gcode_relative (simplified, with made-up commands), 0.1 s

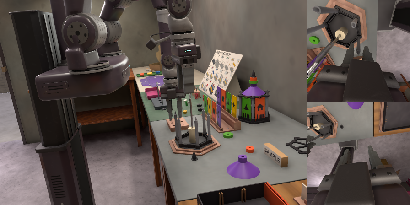R 333 -229 297, 0 0 -100, 14 -99 0, 52. L 311 38 125, 0 0 -100, -97 23 0, 28. Base. Camera 250 -988 475, -2 96 -27, 99 -1 -11

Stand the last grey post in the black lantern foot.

T2 G91 G1 X0.1 Y8.2 Z16.4 A0.0 B0.0 C0.5 S27.9
